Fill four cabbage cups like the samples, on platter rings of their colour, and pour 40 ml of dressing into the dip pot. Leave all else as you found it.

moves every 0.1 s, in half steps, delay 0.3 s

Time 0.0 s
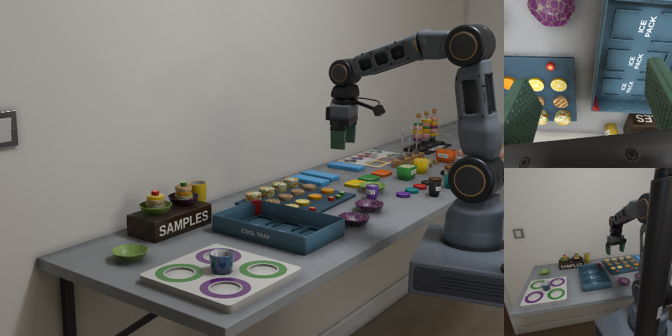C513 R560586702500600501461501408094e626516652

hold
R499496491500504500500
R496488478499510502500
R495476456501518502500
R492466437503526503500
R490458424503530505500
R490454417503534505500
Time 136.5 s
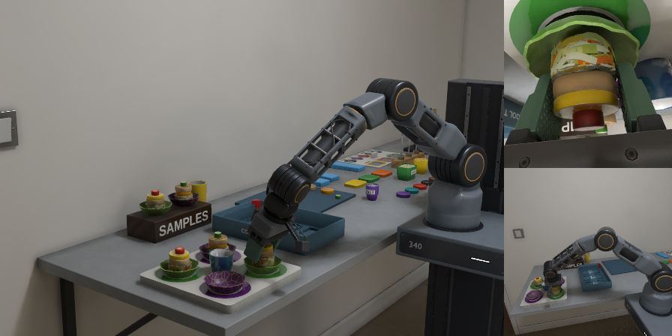C513 R501634619466590527438500421050e579548646

hold
hold
hold
hold
R500488500
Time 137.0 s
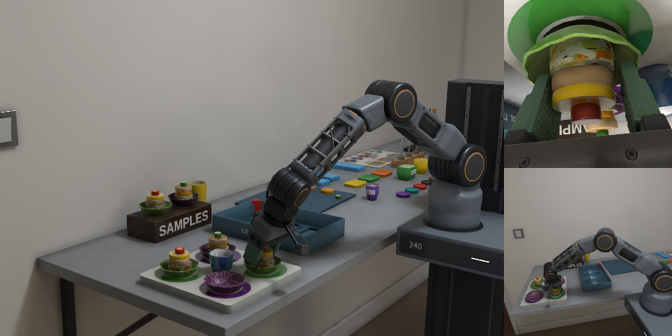C513 R501635619466590527438500422054e579549646

R501474502
R502456507
R505444516
R512454541499500498500
R522474572
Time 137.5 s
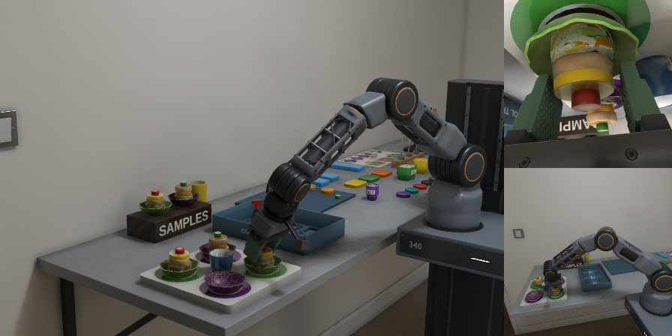C513 R501632619466590527438500422054e580548647

R528492594497500495500
R531498602
R534502607497500497500
R535502609497500495500
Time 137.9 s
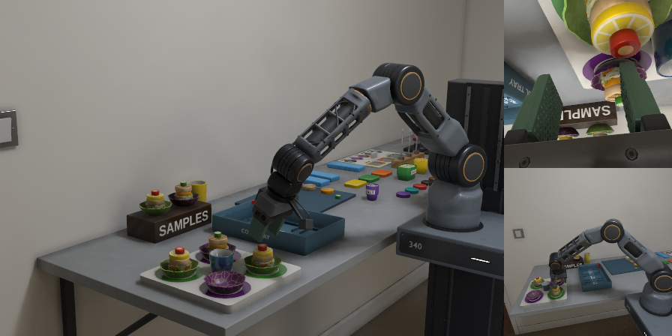C513 R504624631467591526438500422054e584539653

R535502609497500495500
R532502606497500495500
R534504609497500495500
R534504607497502497500
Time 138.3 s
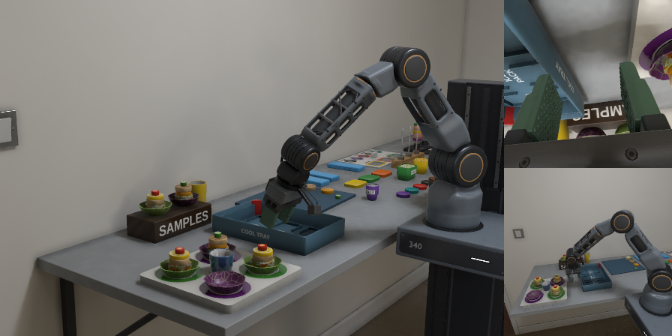C513 R512624653470592524438500421054e590530665

R534504607497502497500
R534502607497500495500
R534502609497500495500
R532504606
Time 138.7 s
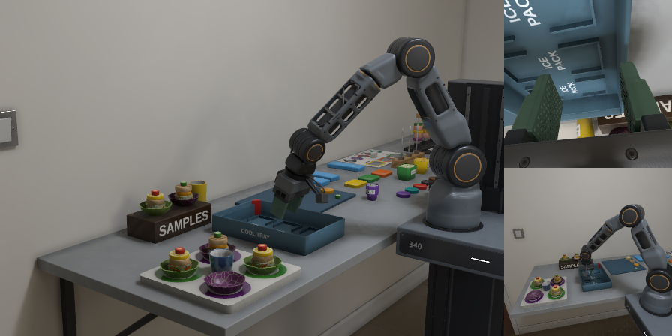C513 R519625676472594521438499422054e596525675

R532504606499500496500
R532504606497500495500
R532502606497500495500
R534504609
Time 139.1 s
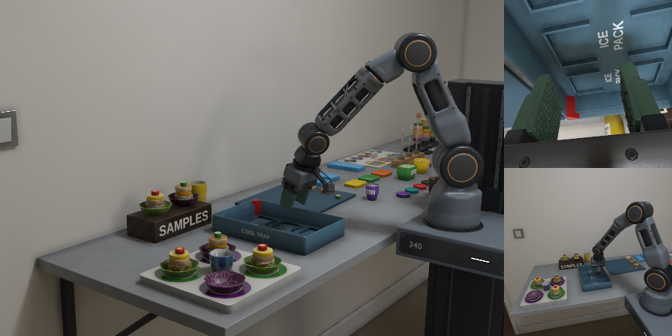C513 R526626699475595519438500421054e601522683

R532504606499500496500
R532506608497500495500
R532510608497500495500
R534514609497500495500
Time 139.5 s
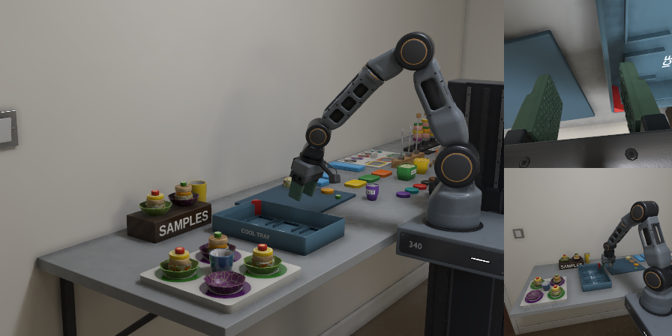C513 R534627722478596517438500421054e603522691

R534520607
R531522604499502498500
R530524601499502496500
R528522592497500495500
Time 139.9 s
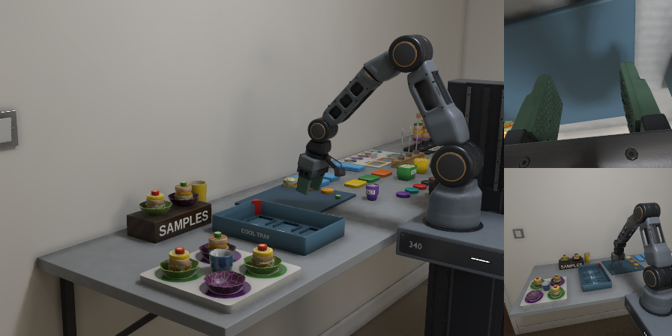C513 R541629745481597514438500421054e603524701

R521518569
R515512546
R506506523
hold
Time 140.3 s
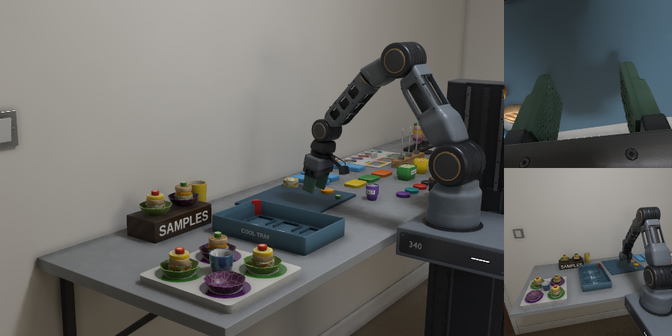C513 R548634765484598512438500421054e601529713

hold
hold
hold
B499500500
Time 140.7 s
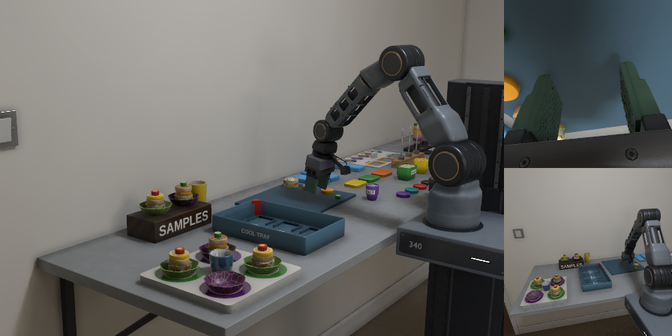C513 R549635770484598512438500422054e600532717

B491500500
B476500500
B460500501
B451500501
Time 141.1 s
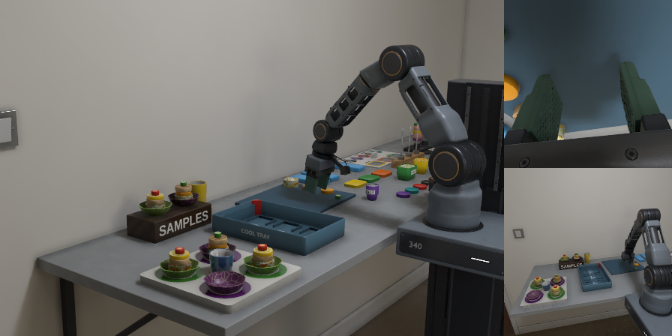C513 R549635770484598512438500421054e600531717

B451500501
B458500501
B471500501
hold
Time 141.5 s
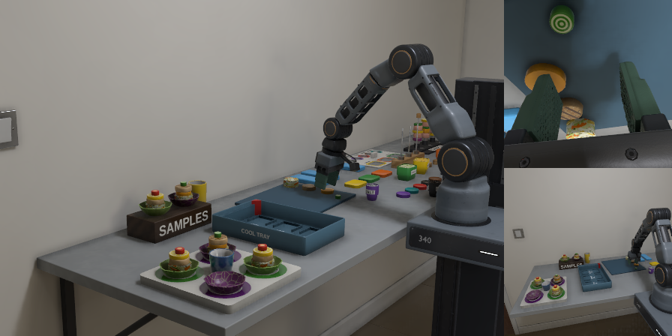C513 R559635783484598512438500421054e609531728

R497500495501500498500
hold
hold
R501500502
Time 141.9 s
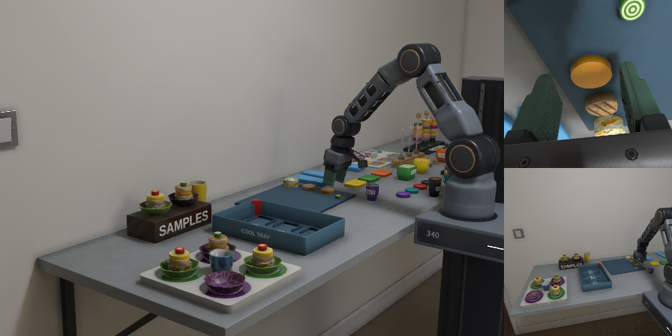C513 R565635791484598512438500421054e617531738

hold
hold
R499500502
R491504510
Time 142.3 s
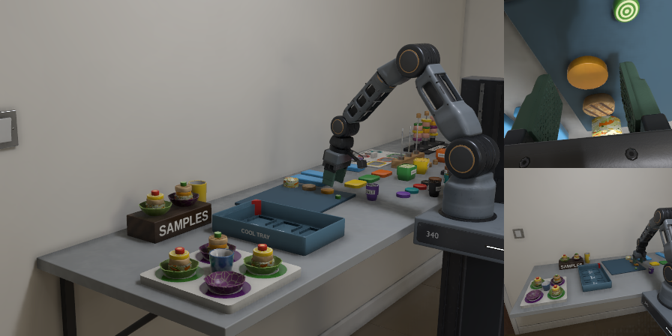C513 R565635790485598512438500421054e617532738

R480510517
R474522523
R476530524499500502497
R485532516499500502496
R494526506
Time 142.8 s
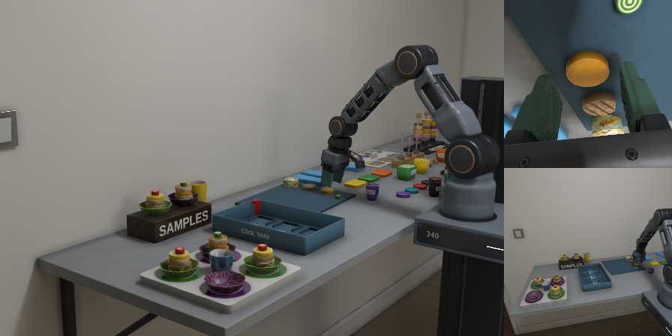C513 R563636792485598512438500421054e615533739

R500516500
R501504498500500500497
hold
R500500500500500500497
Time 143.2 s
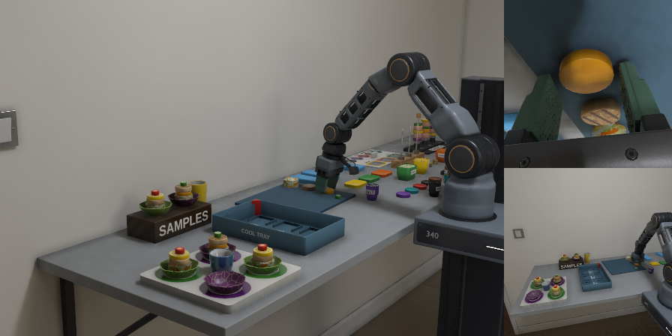C513 R560642796484598512438499421050e611538743

hold
R500500500500500500497
hold
hold
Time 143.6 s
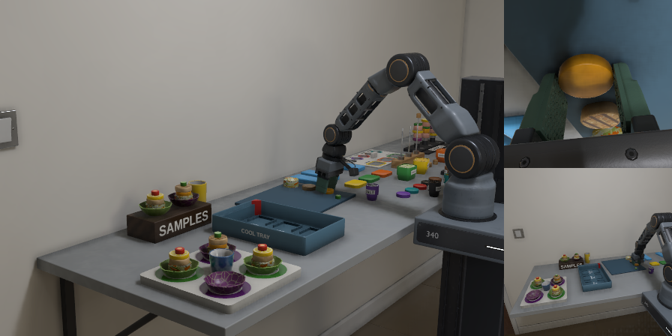C513 R560643796484598512438499421044e611539744

hold
R497482503
R489466509500500500497
R468460522500500500496
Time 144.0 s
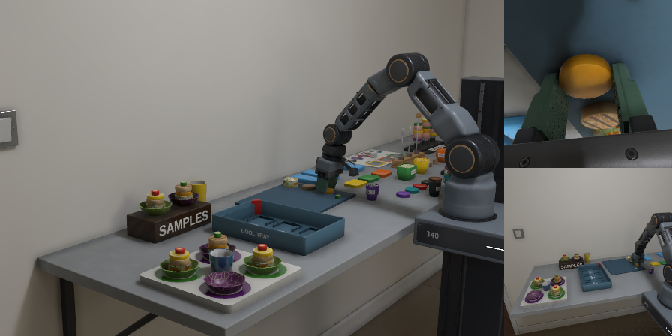C513 R560643796484598512438499421042e611539744

R446466538500500500509
R425476552500500500497
R417486560500500500496
R415494560502500501509
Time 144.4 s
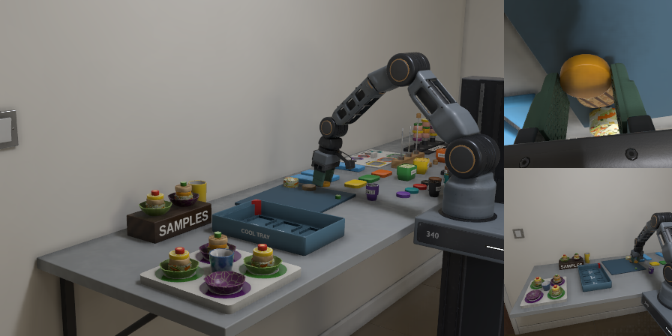C513 R555636799484598512438499421040e611538743

R420496557502500501500
R439498542
R460500529500500500497
R479500514502500501509
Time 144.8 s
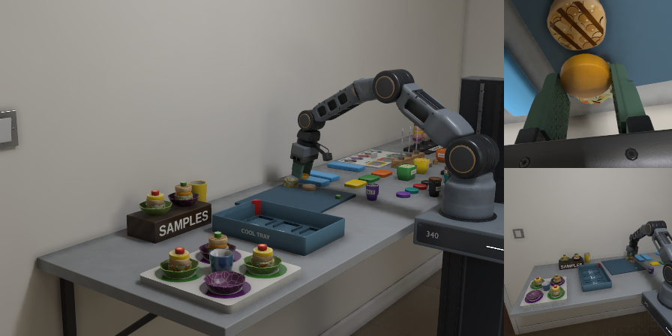C513 R538634811485598512438500421039e603551749

hold
R499498502
hold
hold
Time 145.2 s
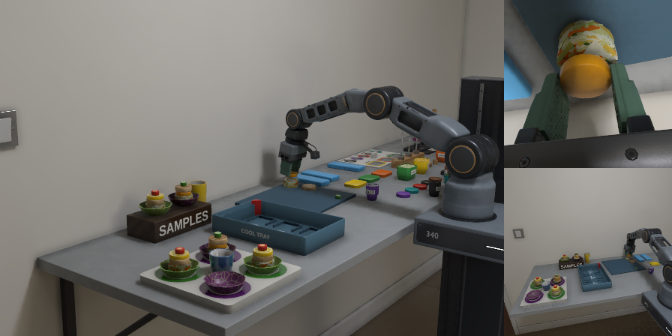C513 R530634817485598513438501422040e597564753

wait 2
R501510498
R499520498498500501510
R499518498498500501509
R500508500
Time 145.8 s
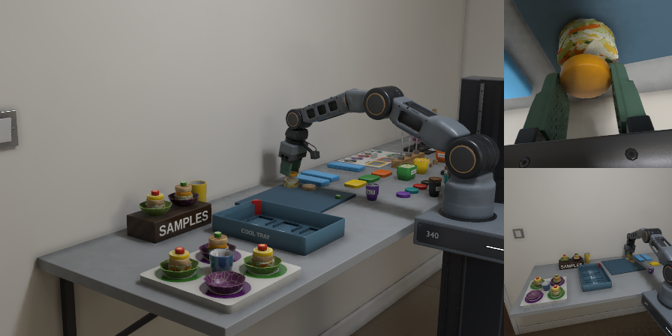C513 R531633817485598513438501422039e597564753

hold
hold
hold
hold
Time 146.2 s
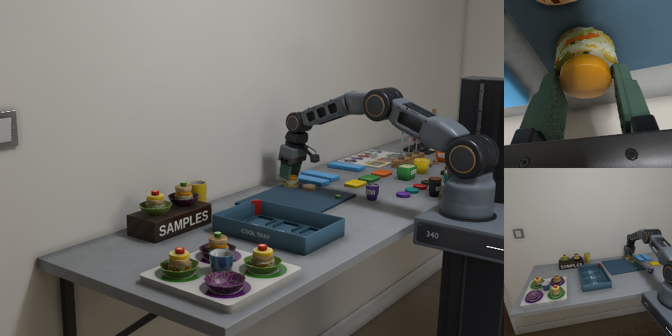C513 R530636817484598512438499422048e597565754

hold
R500488500
R502478499
R514476490
R530484478500500500507
R549492463
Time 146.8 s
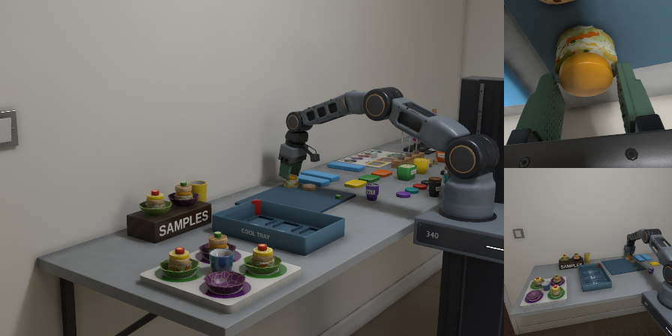C513 R530635817484598512438499422048e597565754

R565498453
R570504450501500498500
R565510453
R552512461
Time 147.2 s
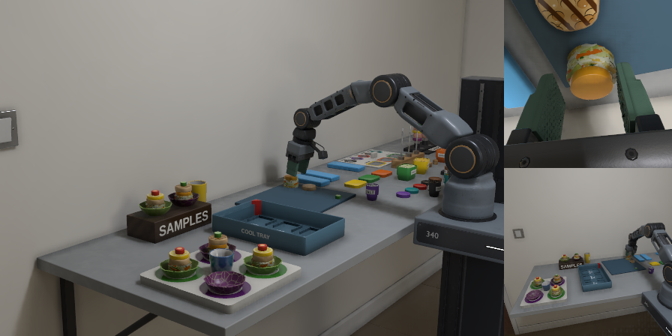C513 R538632811484598512438499421049e601554751

R535510475
R516506488
hold
hold
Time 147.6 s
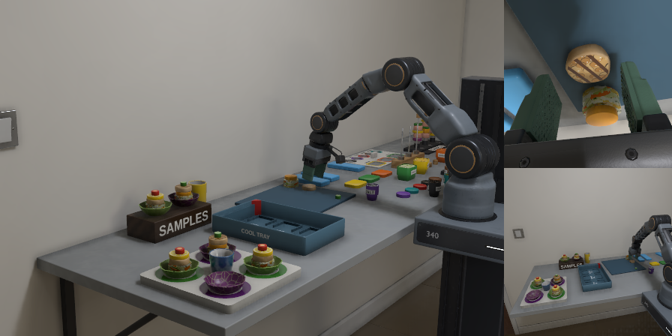C513 R550634802484598512438500421055e608542745

hold
R487506509
R476512518
R470524522
R473532521500500500497
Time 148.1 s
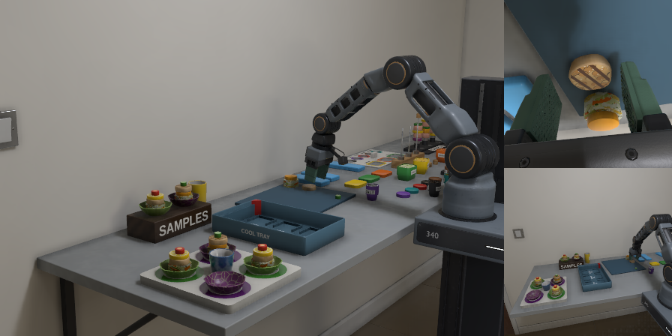C513 R551635801485598512438500421055e608541745

R484532512500500500496
R494528505
R500516500
hold
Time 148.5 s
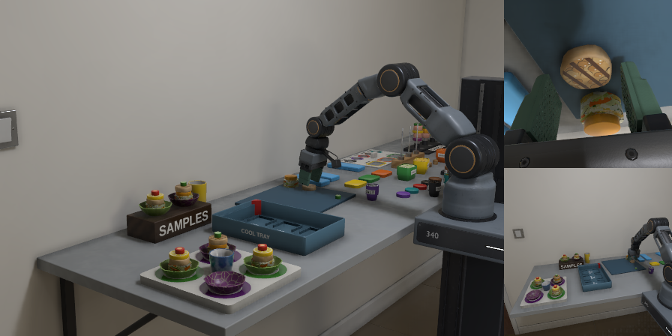C513 R546639805485598512438500421055e605547748

R500500500502500501497
hold
R500500500500500500497
hold
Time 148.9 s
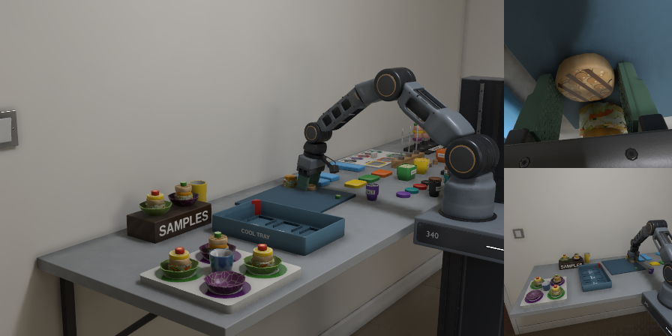C513 R545643806485598512438500421051e604550749

R500500500500500500497
hold
hold
R500486500
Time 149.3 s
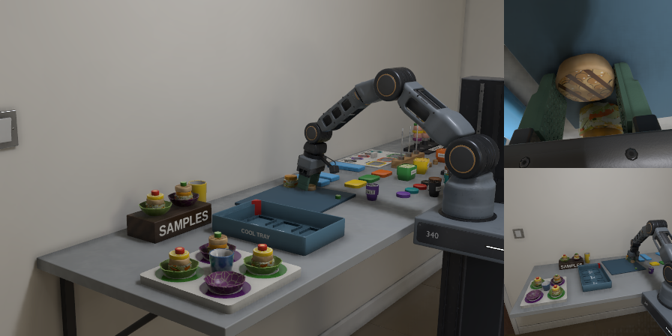C513 R545643806485598512438500421045e604550749

R500470500
R497452503
R489448507
R474456517
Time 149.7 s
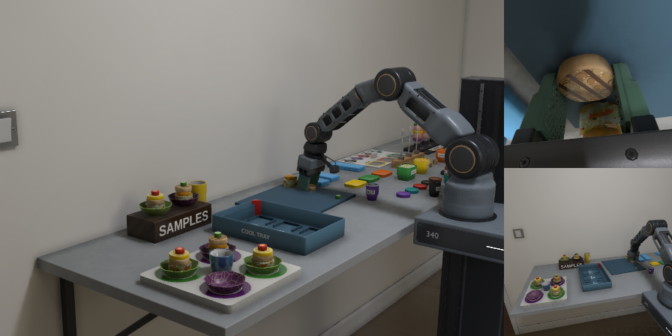C513 R545642806485598513438500421044e604549749

R458472529
R447488536
R444496539
R455500532499498502500
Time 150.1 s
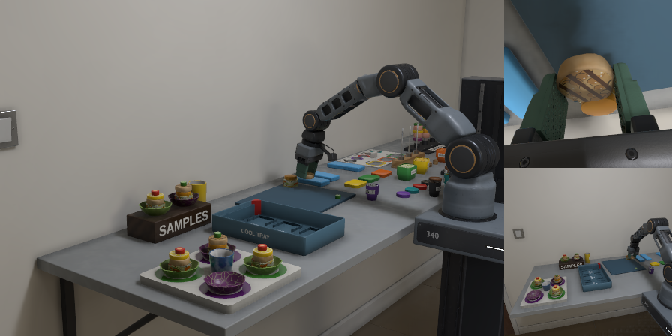C513 R543632808485598513438500421044e605547748

R471500520
R486500510
hold
hold
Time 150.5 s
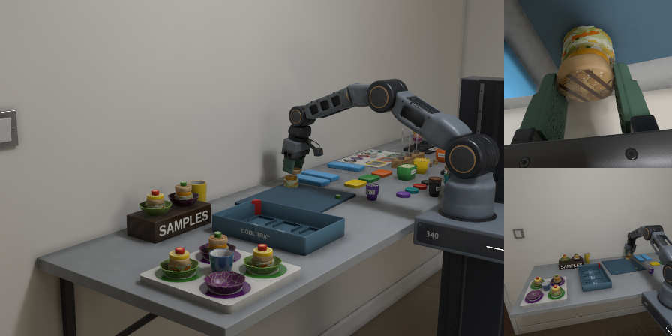C513 R531631816484598512439500421044e598562753

hold
R500510500
R500520500500502500509
R500518500
hold
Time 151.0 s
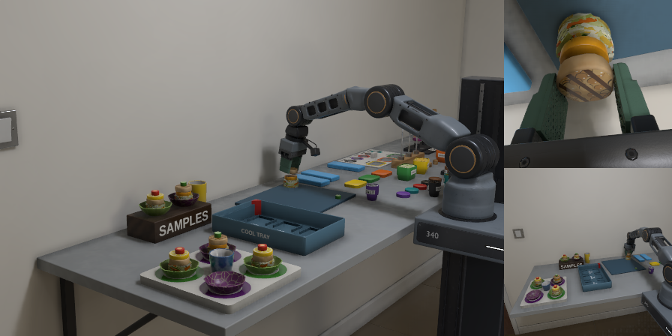C513 R530631816484598512439500421044e598563753

hold
hold
hold
hold
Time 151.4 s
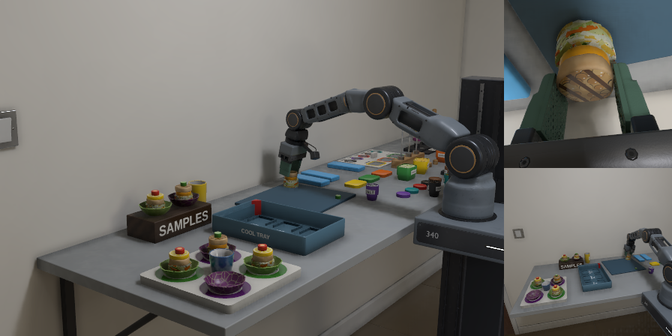C513 R530634816484598512438500422045e597564753

hold
R500488500
R502478499
R512474489
R525480474500500500497
R543488455
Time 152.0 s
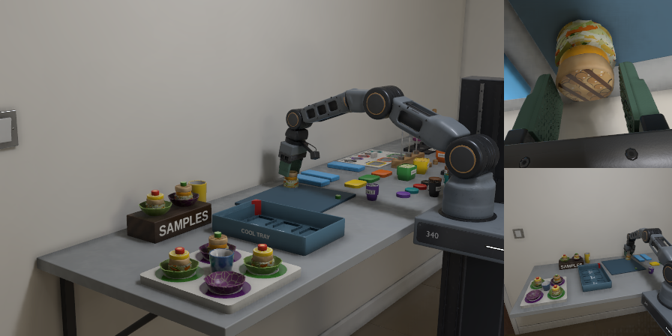C513 R530633816484598512438500422053e597564753

R561496439
R570502429
R573506426499500498497
R573512426
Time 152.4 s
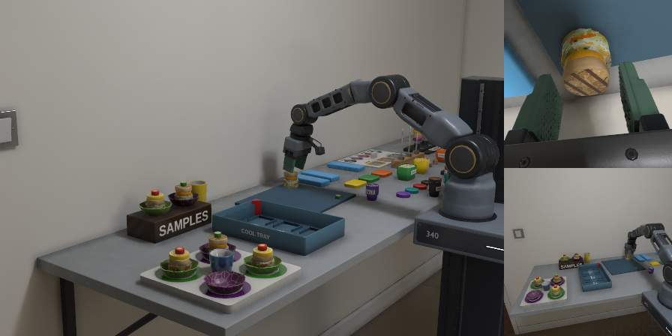C513 R535629811484598513438500422053e601553749

R574516424499500498497
R574516424
R572516428500500500497
R569516431
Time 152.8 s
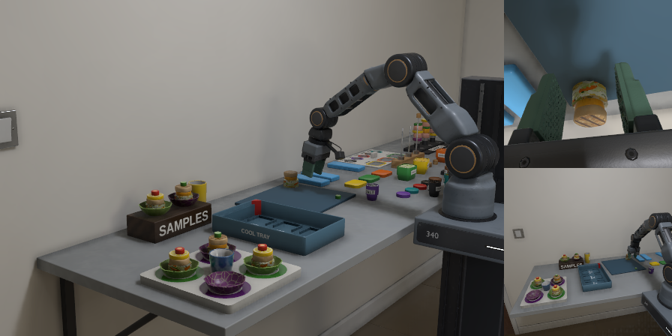C513 R550630796484598513438500421047e610537740

R562514435499500498497
R546512451
R530508470498500499497
R515504486500500500500
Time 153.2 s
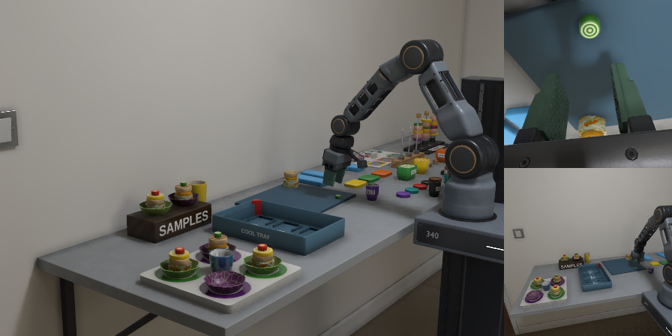C513 R565634781484598513438500421041e619528732

R506502495500500500497
R500500500
R500500500498500499497
hold
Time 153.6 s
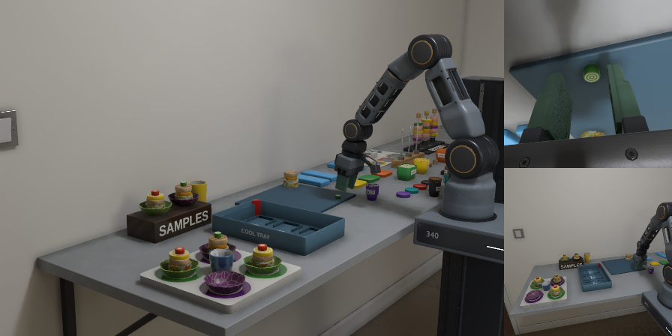C513 R573635773484598512438500421035e622525728

hold
R489504509
R476510516
R471522520502500499500
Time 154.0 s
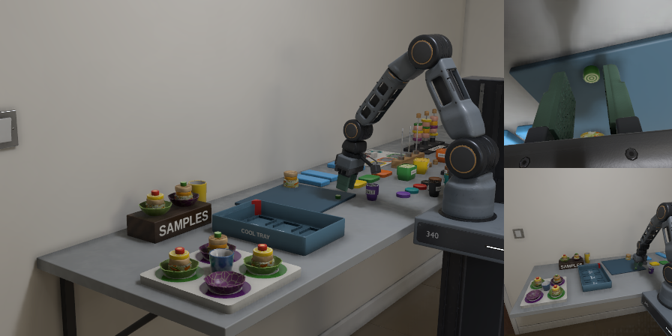C513 R573635773484598512438500421029e622525728

R471530518502500499497
R481532513
R494526505
R500514500499500502496
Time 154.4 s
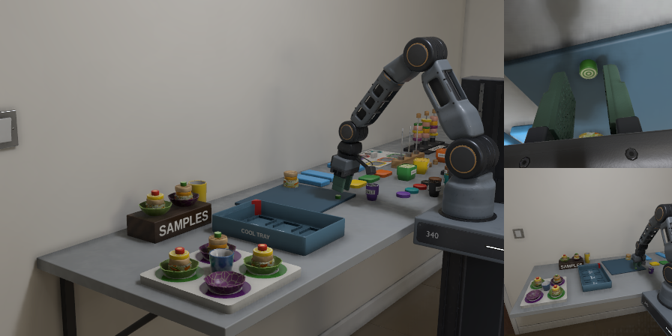C513 R569638776485598512438500421029e619527731

hold
R500500500500500500497
hold
R500500500500500500497
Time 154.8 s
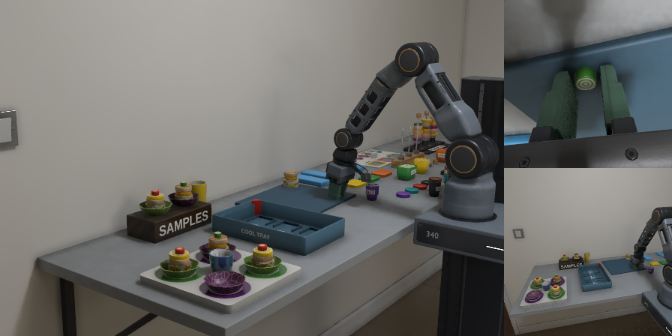C513 R566643777485598512438500421024e615531734

hold
R500500500500500500497
hold
hold
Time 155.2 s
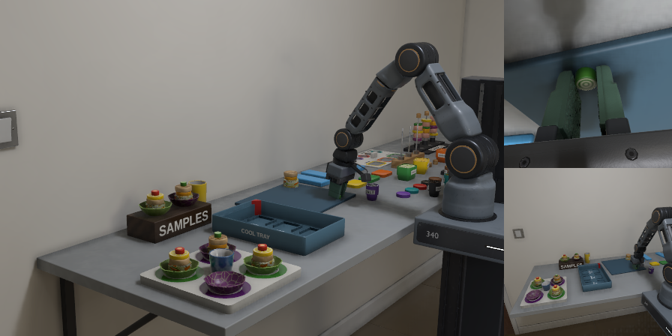C513 R566643777485598512438500421018e615531734

R496488505
R488474513
R472466531
R454468549
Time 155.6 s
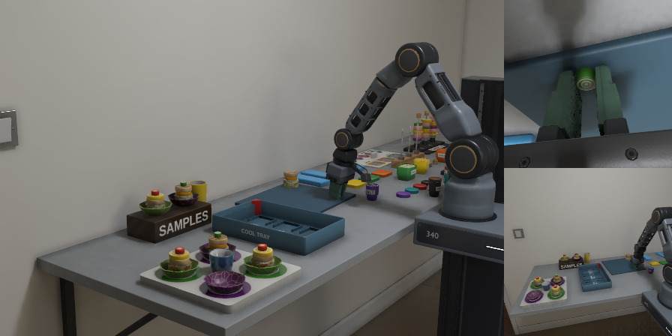C513 R566643778485598512438500421017e615531734

R441470561
R438472567
R437472569
R435474570
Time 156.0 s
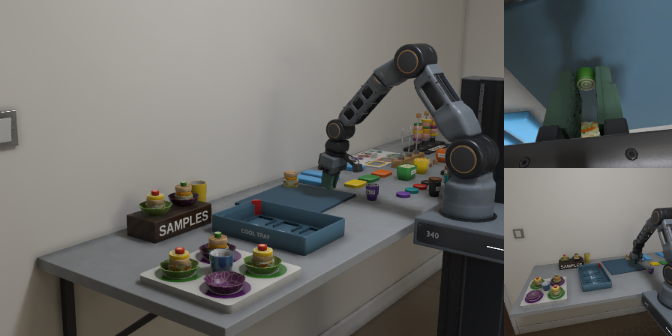C513 R559636785485598512438500421016e614532735

R432476571
R435480570
R438486567
R442490560
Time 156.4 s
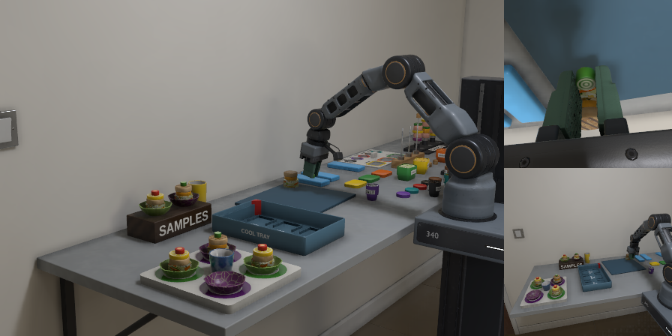C513 R545630800485598512438500422016e608540742

R457494545
R472496531501498502500
R486498517
hold
